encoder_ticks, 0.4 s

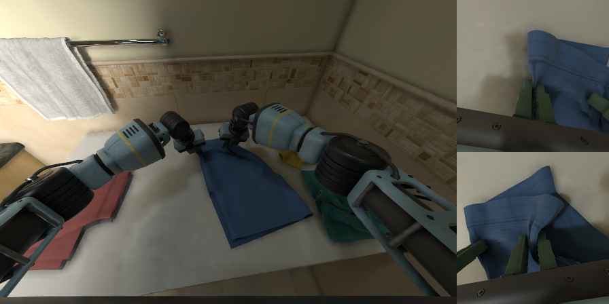R joints 107 3 -87 44 -94 60 -150, 697 10 819, 25 33 -91, 20 -94 -28, 15. L joints 94 24 -68 73 59 -71 59, 673 129 807, 35 -19 -92, 19 -94 27, 5. Torso joints 381. Base. Head 0 46. Camera 204 0 1284, 70 0 -72, 0 -100 0
3271,2079,1060,2547,974,2727,342,15,3120,2322,1274,2882,2715,1241,2716,5,381,0,0,2048,2047,2570

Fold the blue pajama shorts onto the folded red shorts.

3286,2102,1061,2561,980,2751,305,77,3120,2322,1274,2882,2714,1241,2716,7,381,0,0,2048,2047,2571
